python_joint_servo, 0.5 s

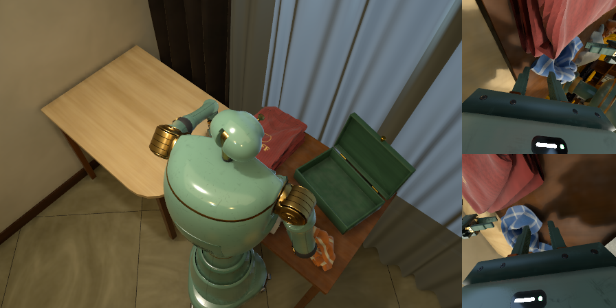R joints 1 19 -45 103 44 -62 83, 307 -4 50, 25 56 -79, -34 -71 -62, 35. L joints 41 21 -37 34 115 -115 -4, 404 233 44, -42 -58 -70, -41 -57 71, 36. Torso joints 453. Base. Camera -495 -286 1615, 48 25 -84, 49 -87 2
right.servo_j([0.026, 0.332, -0.783, 1.792, 0.765, -1.076, 1.450])
right.gripper.move(0.035)
left.servo_j([0.712, 0.370, -0.650, 0.592, 2.015, -2.002, -0.075])
left.gripper.move(0.036)
torso.move(0.453)
base.move(0.000, 0.000, 0.000)

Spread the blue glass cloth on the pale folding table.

right.servo_j([0.024, 0.332, -0.784, 1.782, 0.761, -1.064, 1.442])
left.servo_j([0.679, 0.396, -0.659, 0.693, 1.995, -1.974, -0.027])
